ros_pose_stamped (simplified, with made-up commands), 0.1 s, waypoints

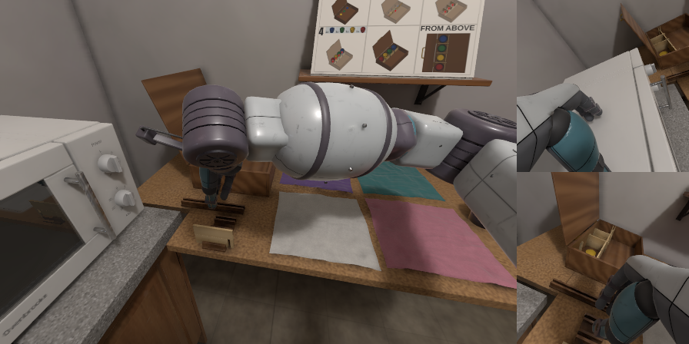R 645 3 1023, 9 20 -98, 92 -38 1, 17, tips 21 39 153, 30 76 155, 6 76 154. L 495 428 1213, 0 0 -100, -100 0 0, 119, tips 21 14 152, 30 -130 154, 6 -130 154. Base. Head -12 31. Camera 248 -18 1326, 84 -17 -52, -20 -98 0
right_pose: {position: {x: 0.6454, y: 0.0033, z: 1.0234}, orientation: {x: -0.826, y: -0.553, z: -0.094, w: 0.056}}
right_gripper: {position: 0.0167}
right_thumb: {thumb_x: 0.0211, thumb_y: 0.0393, thumb_z: 0.1531}
right_index: {index_x: 0.0303, index_y: 0.0764, index_z: 0.1549}
right_middle: {middle_x: 0.0059, middle_y: 0.0763, middle_z: 0.1544}
left_pose: {position: {x: 0.4955, y: 0.4276, z: 1.2130}, orientation: {x: 0.707, y: -0.707, z: 0.000, w: 0.000}}
left_gripper: {position: 0.1190}
left_thumb: {thumb_x: 0.0214, thumb_y: 0.0135, thumb_z: 0.1519}
left_index: {index_x: 0.0299, index_y: -0.1296, index_z: 0.1536}
left_middle: {middle_x: 0.0058, middle_y: -0.1301, middle_z: 0.1545}
base: {forward: 0.0000, left: 0.0000, turn_left: 0.000}
head: {pan: -0.202, tilt: 0.549}

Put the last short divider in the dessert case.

right_pose: {position: {x: 0.6032, y: 0.0168, z: 0.9994}, orientation: {x: -0.826, y: -0.553, z: -0.089, w: 0.058}}
right_gripper: {position: 0.0165}
right_thumb: {thumb_x: 0.0211, thumb_y: 0.0394, thumb_z: 0.1531}
right_index: {index_x: 0.0303, index_y: 0.0757, index_z: 0.1550}
right_middle: {middle_x: 0.0059, middle_y: 0.0757, middle_z: 0.1543}
left_pose: {position: {x: 0.4948, y: 0.4278, z: 1.2130}, orientation: {x: 0.707, y: -0.707, z: 0.000, w: 0.000}}
base: {forward: 0.0009, left: 0.0004, turn_left: 0.000}
head: {pan: -0.192, tilt: 0.563}
